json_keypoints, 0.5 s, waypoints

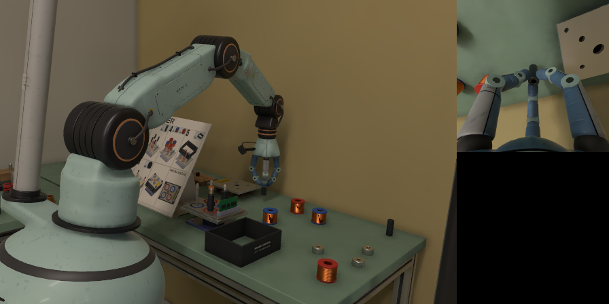R 625 121 71, 1 0 -100, 76 65 1, 13, tips 0 -13 147, 13 8 146, -14 8 147. Base. Camera -478 -728 472, 72 66 -22, 68 -73 5
{"arm": {"points": [623.7, 120.7, 190.8, 612.4, 110.1, 70.7, 637.6, 131.6, 71.0], "thumb": [0.0, -12.7, 146.6], "index": [12.9, 7.5, 146.3], "middle": [-13.7, 8.2, 146.6]}, "base": [0.0, 0.0, 0.000]}

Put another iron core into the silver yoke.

{"arm": {"points": [523.1, 81.4, 237.5, 516.2, 74.8, 117.4, 531.9, 88.1, 117.6], "thumb": [0.0, -1.8, 141.6], "index": [0.3, 1.0, 139.2], "middle": [-0.3, -0.4, 139.1]}, "base": [-0.3, -0.8, 0.000]}
